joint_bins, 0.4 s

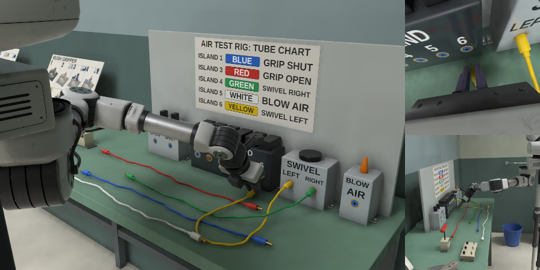R joints -55 93 102 114 132 64 -75, 828 6 23, 63 5 -77, 7 -100 -1, 14. Torso joints 605. Base. Camera 16 -583 521, 68 66 -33, 69 -72 -1

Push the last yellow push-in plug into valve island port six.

127 128 128 129 128 128 128 66 128 128 128 128
